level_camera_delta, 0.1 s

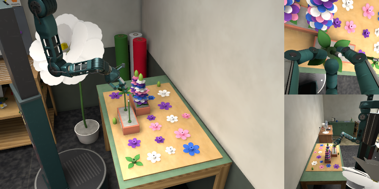R -126 755 1201, 49 87 -2, -2 -1 -100, 24, tips 0 -19 143, 17 10 157, 19 -11 99. Base. Camera 1731, -1 55 84, 100 1 0

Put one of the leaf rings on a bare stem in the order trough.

R498554502499500499485t500501499i496497498m500500500 B500500500
